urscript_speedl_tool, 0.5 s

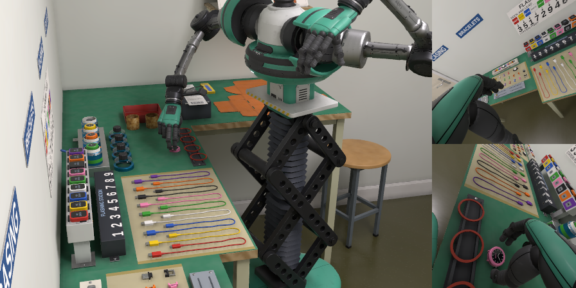R -144 804 1880, 0 100 1, -17 1 -99, 52, tips 14 13 125, 24 80 125, 7 80 126, -10 40 65, -21 39 59. L 248 355 1302, 0 100 0, 88 0 47, 96, tips 15 12 123, 21 -106 124, 4 -106 125, -13 -107 122, -28 -104 102. Base. Camera 1634, 0 39 92, 100 0 0

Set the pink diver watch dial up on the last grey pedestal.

speedl(in_tool([0.002, 0.000, 0.023, 0.00, 0.00, 0.02]), a=5) # right
rq_move(133) # right
set_thumb([0.002, 0.007, 0.002]) # right
set_index([0.000, -0.006, 0.002]) # right
set_middle([0.000, -0.009, 0.001]) # right
set_ring([0.000, 0.000, 0.000]) # right
set_little([0.000, 0.000, 0.000]) # right
speedl(in_tool([0.000, 0.000, 0.000, 0.00, 0.00, 0.00]), a=5) # left
rq_move(0) # left
set_thumb([0.000, 0.000, 0.000]) # left
set_index([0.000, 0.000, 0.000]) # left
set_middle([0.000, 0.000, 0.000]) # left
set_ring([0.000, 0.000, 0.000]) # left
set_little([0.000, 0.000, 0.000]) # left
set_base([0.000, 0.000, 0.000])
